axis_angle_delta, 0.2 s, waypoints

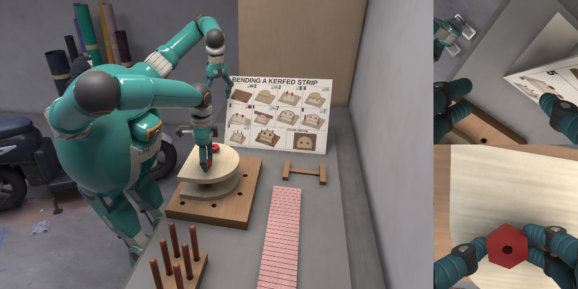R 415 -68 160, 1 1 -100, -37 93 0, 30, tips 0 -23 145, 12 23 146, -12 24 146. L 299 291 225, 0 1 -100, 69 72 0, 62, tips 0 40 146, 12 -39 147, -12 -39 147. Base. Camera 815 -774 739, -38 76 -53, 91 42 -6

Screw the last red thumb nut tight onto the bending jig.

right position: 0.0 0.1 0.0; rotation: 0.01 0.02 -1.00 23.5; gripper: 1.5; thumb: 0.0 2.0 -0.7; index: 0.0 -1.6 -0.5; middle: 0.0 -1.7 -0.5
left position: 0.0 0.0 0.0; gripper: 6.2; thumb: 0.0 0.0 0.0; index: 0.0 0.0 0.0; middle: 0.0 0.0 0.0
